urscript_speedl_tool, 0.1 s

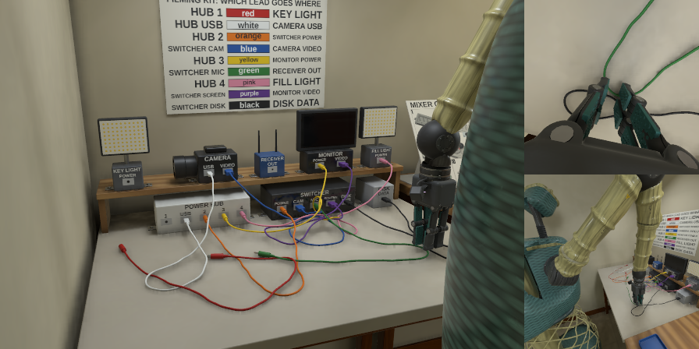R 378 397 886, 0 100 0, -41 0 91, 20. Base. Camera 431, 0 26 97, 100 1 0

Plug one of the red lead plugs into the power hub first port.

speedl(in_tool([0.065, 0.027, -0.103, 0.00, 0.00, 0.17]), a=5)
rq_move(209)
set_base([0.000, 0.000, 0.00])
